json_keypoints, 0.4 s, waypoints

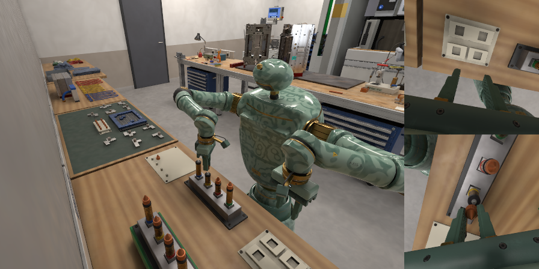R 444 -30 150, 0 0 -100, 80 60 0, 21. L 424 339 208, 0 -1 -100, 1 -100 1, 40. Base. Camera 865 565 700, -49 -73 -48, -82 57 -2
{"right": {"points": [444.3, -29.7, 269.9, 428.0, -42.3, 150.0, 460.6, -17.8, 149.9]}, "left": {"points": [424.4, 340.6, 328.3, 424.4, 309.3, 208.6, 424.0, 369.6, 208.1]}, "base": [0.0, 0.0, 0.000]}

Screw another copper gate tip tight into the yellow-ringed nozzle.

{"right": {"points": [445.3, -22.6, 266.4, 437.5, -28.0, 146.4, 453.2, -15.6, 146.5]}, "left": {"points": [424.1, 340.2, 328.6, 424.1, 308.9, 208.9, 423.6, 369.2, 208.3]}}
